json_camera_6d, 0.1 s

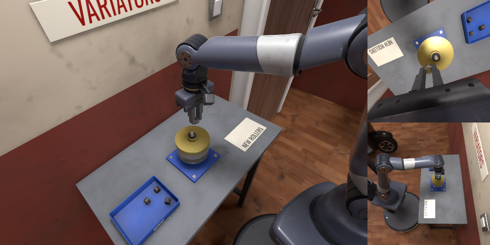R 39 -15 632, 6 70 71, -77 49 -41, 18. Camera 631, -6 -70 -71
{"arm": {"position": [0.039, -0.015, 0.632], "rotation": [0.633, 0.524, -0.570, -0.772, 0.487, -0.409], "gripper": 0.018}}

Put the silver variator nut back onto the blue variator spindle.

{"arm": {"position": [0.028, 0.003, 0.621], "rotation": [0.717, 0.464, -0.521, -0.695, 0.538, -0.478], "gripper": 0.000}}
